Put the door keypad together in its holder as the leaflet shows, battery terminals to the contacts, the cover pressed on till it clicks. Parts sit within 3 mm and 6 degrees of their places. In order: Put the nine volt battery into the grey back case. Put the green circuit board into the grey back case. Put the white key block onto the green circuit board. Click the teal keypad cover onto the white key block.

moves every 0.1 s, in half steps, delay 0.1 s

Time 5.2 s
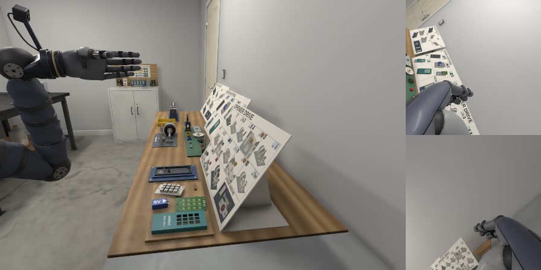C520 R449515233513494599599496486096t515488623i521606624m504606625r487607622l472604602e377568141 L451495380598495480480500402096t515512623i521394624m504394625r487393622l472396602e386575384

hold
Lm500502500
Li498500500m500519499r500511501l500502501
Li496500500m500544485r500542494l502524507
Li495500500m502556462r502564467l506554496
Lm502543456r503553448l507562468
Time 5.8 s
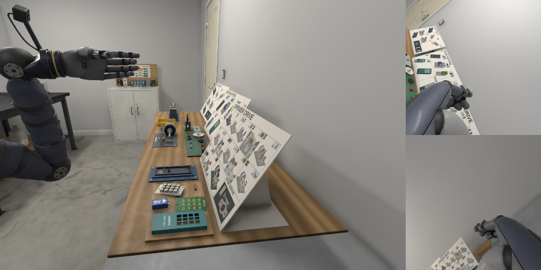C520 R449515233513494599599496486096t515488623i521606624m504606625r487607622l472604602e377568141 L451495380598495480480500402087t515512623i518395624m504426618r487420621l473409608e386575384

Li498500500m502519467r502525453l504539454
Lr501504475l501513464
Lm500501493l501500483
Lt500499500i499501500m500500496r500500497l501500495
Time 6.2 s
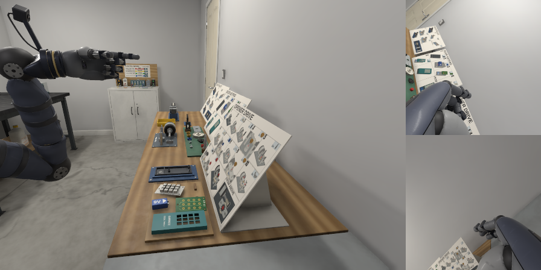C520 R449515233513494599599496486096t515488623i521606624m504606625r487607622l472604602e377568141 L451495380598495480480500402072t515512623i516395624m506456578r490460568l478461564e386575384

L503504500500500503500t500491501i499509501l501500496
L506512500502498504500t500488501i500511501
L513526501502494510500t500485501i500515501l500500499
L523542501503492518500t500487500i500513500
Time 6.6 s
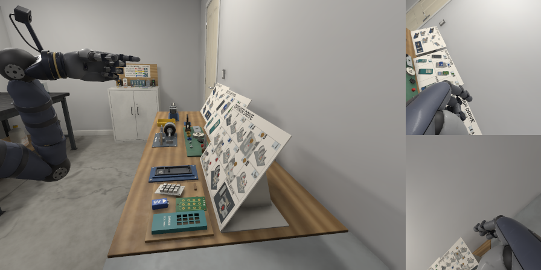C520 R449515233513494599599496486096t515488623i521606624m504606625r487607622l472604602e377568141 L452498380598498481481500402057t515503624i515405625m506456575r490460566l479461560e385576384

L530562502505490525500t500487500i500513500
L537580500505486531500t500486500i500512500e476498509
L538596493504484538500t500487500i500512500e477488514
L533608486503482542500t500495500i500505500m500500499r500500499e483482517
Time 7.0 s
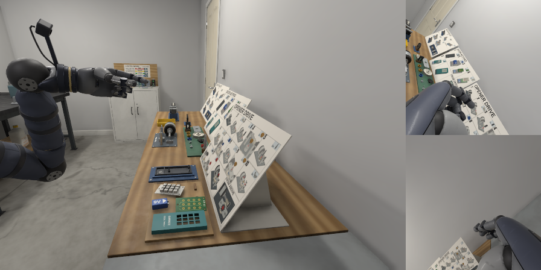C520 R449515233513494599599496486096t515488623i521606624m504606625r487607622l472604602e377569141 L459514380598519490490500400033t515486624i515421625m506456575r490460566l478461560e381576385

L527616481502480544500t501484497i502517497m500500497r500500498l500500498e493478518
L523616477502480544500t500499500i500503500m500501500r500499500l501500500e507474517
L520616475499482544500t500499500m500500501e521478510
L520618475497482543500r500500501l500500501e530476508
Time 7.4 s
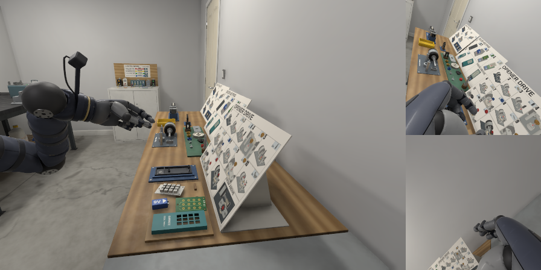C520 R449515233513494599599496486096t515488623i521606624m504606625r487607622l472604602e377568141 L465540377587549504505500400017t516476623i516432625m506457573r490460565l479461559e380572388

L518600473497486537500e528434532
L513574479496490529500e522396548
L506560487496492523500e522400535
L505556488496492523500e528424519
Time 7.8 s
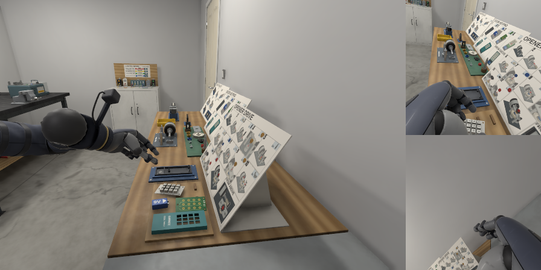C520 R449515233513494599599496486096t515488623i521606624m504606625r487607622l472604602e377569141 L467561372571569512516500401022t515479624i515428625m506456575r490460566l478461560e385558394

L508562488496492523500e534446506
L511574488496492523500e538468496
L508576488494494519500e530492489
L504568493495496512500
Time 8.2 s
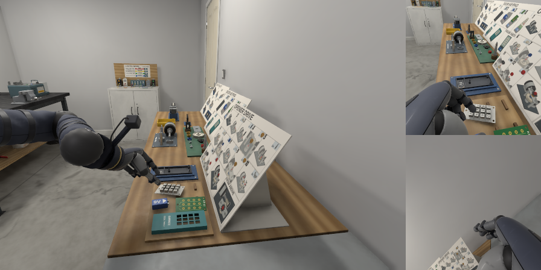C520 R449515233513494599599496486096t515488623i521606624m504606625r487607622l472604602e377569141 L469576370559580514523500403022t515479624i515428625m506456575r490460566l478461560e392546396

L500554497
L498538499
L498520499
L498508499
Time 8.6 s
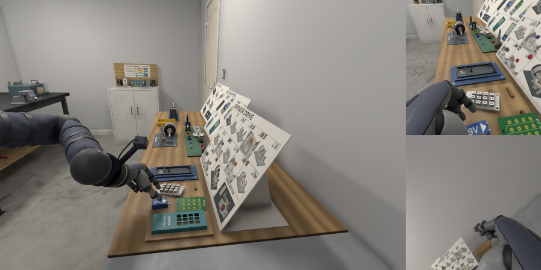C520 R449515234513494599599496486096t515488623i521606624m504606625r487607622l472604602e377568141 L469587369556582514524500403022t515479624i515428625m506456575r490460566l478461560e394549395

hold
hold
L500508500
L502520501502500501500
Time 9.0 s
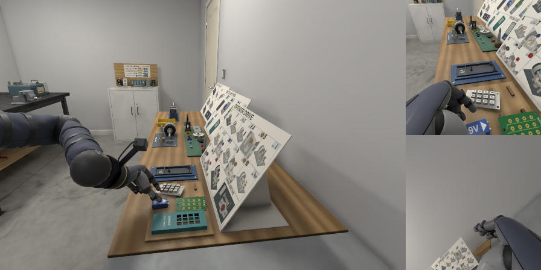C520 R449515233513494599599496486096t515488623i521606624m504606625r487607622l472604602e377568141 L469588369556582514524500403022t515479624i515428625m506456575r490460566l478461560e394549395

L502526501
L500528500
L500524500
L500518500
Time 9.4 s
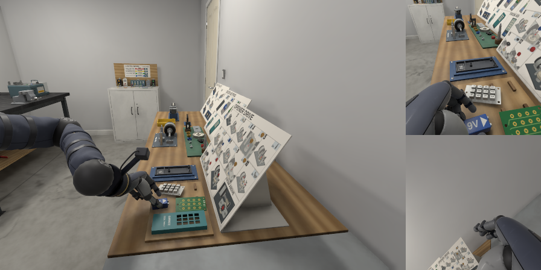C520 R449515233513494599599496486096t515488623i521606624m504606625r487607622l472604602e377568141 L469593369555582514524500403022t515479624i515428625m506456575r490460566l478461560e394551394

L500510500
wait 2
Lt500496500i500504500
Lt500495500
Li500505500
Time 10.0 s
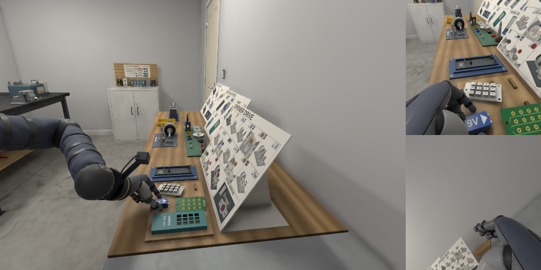C520 R449515233513494599599496486096t515488623i521606624m504606625r487607622l472604602e377568141 L469595369555582514524500403021t515479624i515428625m506456575r490460566l478461560e394552394

Lt500496500i500505500
Lt500497500i500505500
Lt500497500i500505500
Lt500501500i500501500
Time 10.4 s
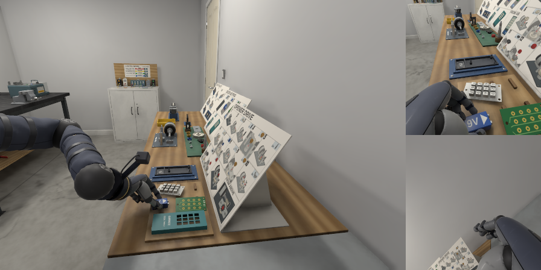C520 R449515233513494599599496486096t515488623i521606624m504606625r487607622l472604602e377568141 L469595369555582514524500403014t515474624i516434626m506456575r490460566l478461560e394552394

Lt500494499i500507498m500500499r500500499l501500499
Lt501488497i502513496m500500497r500500497l501500497
Lt501483495i502516494
L500498500i502515495m500500497r500500497
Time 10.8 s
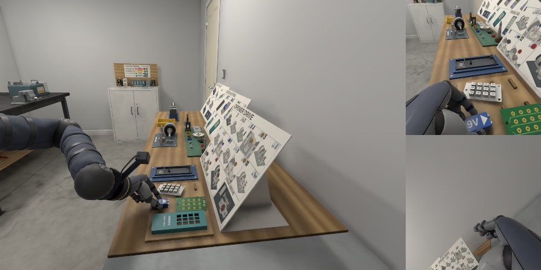C520 R449515233513494599599496486096t515488623i521606624m504606625r487607622l472604602e377568141 L469595369555582514524500403012t515473624i516436625m506456573r490460564l479461558e394552394

L500492500t501483495i502516495m500500497r500500497l501499497
L500486500m500500497
L500476500m500500497r500500497
L500468500m500500497r500500497l500500498
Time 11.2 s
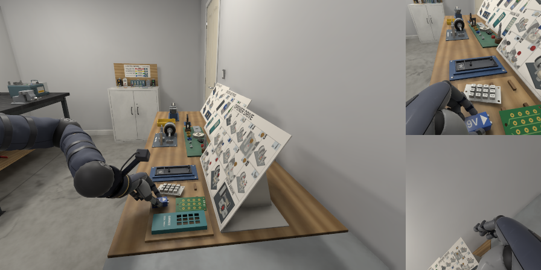C520 R449515233513494599599496486096t515488623i521606624m504606625r487607622l472604602e377568141 L469593369555582514524500403011t515472624i515436625m506456569r490460561l479460555e394552394

L500472500
L500480500m500500497r500499497l500500498
L500490500
Lm500500497l500499498
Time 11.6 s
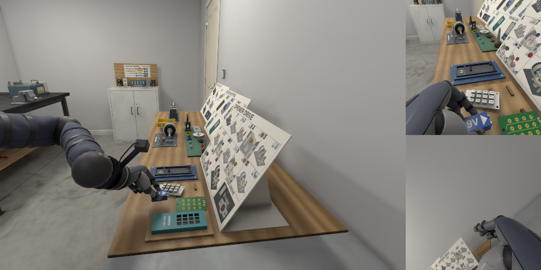C520 R449515233513494599599496486096t515488623i521606624m504606625r487607622l472604602e377568141 L469588369555582514524500403011t515472624i515436625m506456566r490460558l479460553e394550394

hold
Lm500499498r500499499
L499500502500502500500
L498500506500506500500
L498500511500510500500r499498499l500499500
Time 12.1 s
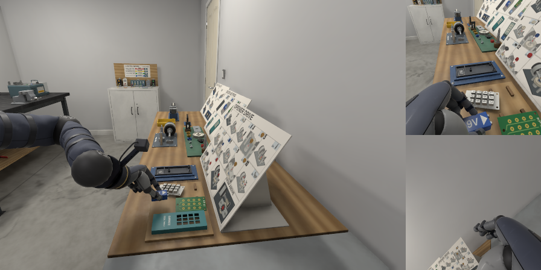C520 R449515233513494599599496486096t515488623i521606624m504606625r487607622l472604602e377568141 L469588370555582514523500403012t515472624i515436625m506455563r490459556l478459551e394550395

L496498523500520500500
L494498534500532500500
L490498547500544500500
L488498559500552500500
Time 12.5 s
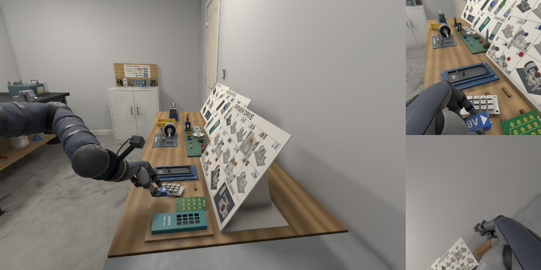C520 R449515233513494599599496486096t515488623i521606624m504606625r487607622l472604602e377568141 L468588375557582503504501400012t515472624i515436625m506455563r490457556l478458551e385540400

L490498563500558500500e416360509
L492496564498560499500e419388496
L490498569497560500500e430414489
L488498572499562502500e455432485
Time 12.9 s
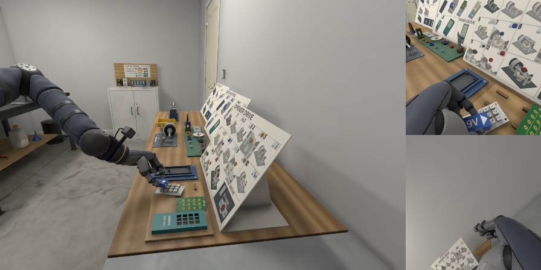C520 R449515233513494599599496486096t515488623i521606624m504606625r487607622l472604602e377568141 L466588388553582479462500407012t515472624i515436625m506455563r490457556l478458551e368513402

L488498575500564500500e483446486
L491498574498566499500
L492498573498566499500
L496498571501564498500e550508501
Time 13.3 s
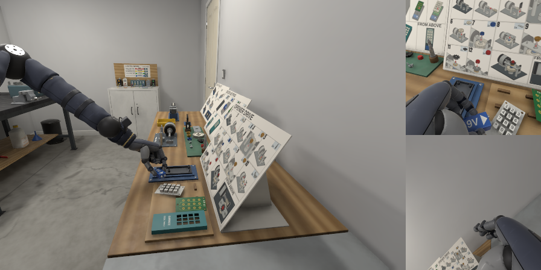C520 R449515233513494599599496486096t515488623i521606624m504606625r487607622l472604602e377568141 L463588403536582455423500436012t515472624i515436625m506455563r490457556l478458551e364500399

L497498564501560498500e543538508
L494500556500554500500
L493504544499542502500
L494512532499530502500
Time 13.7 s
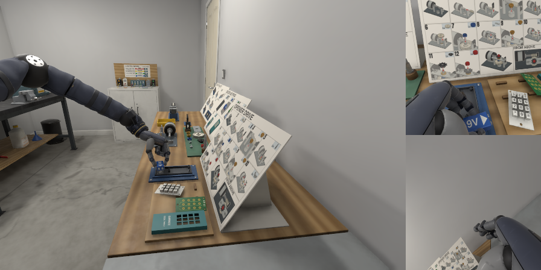C520 R449515234513494599599496486096t515488623i521606624m504606625r487607622l472604602e377569141 L461587416515582445403500475011t515472624i515436625m506455563r490457556l478458551e374506400

L496516517500518500500
L498518506
L500512500
hold
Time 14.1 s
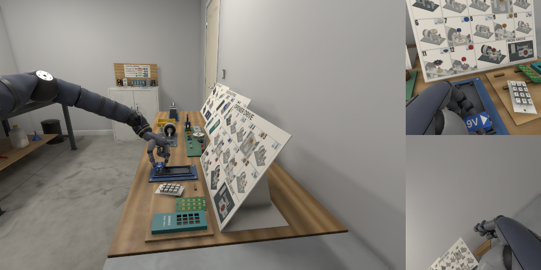C520 R449515234513494599599496486096t515488623i521606624m504606625r487607622l472604602e377569141 L460591419508582443401500486011t515472624i515436625m506455563r490457556l478458551e377517402

hold
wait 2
L500504500498500499500
L500506500497498497500
L500508500
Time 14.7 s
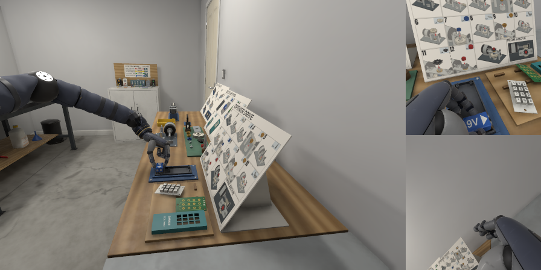C520 R449515233513494599599496486096t515488623i521606624m504606625r487607622l472604602e377569141 L460592419508582443401500486011t515472624i515436625m506455563r490457556l478458551e377518402

L500510500
L500510500
L501508498
L500506500
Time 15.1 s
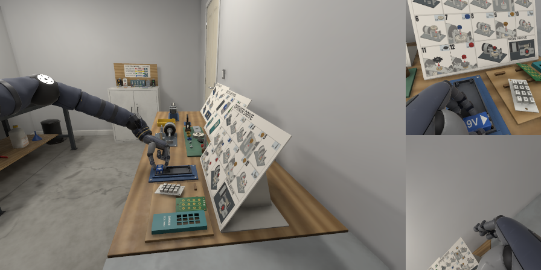C520 R449515233513494599599496486096t515488623i521606624m504606625r487607622l472604602e377569141 L460594419509581442401501485011t515472624i515436625m506455563r490457556l478458551e377520402

L500502500
hold
hold
Lt501487497i502512497
Lt501496499i501504499
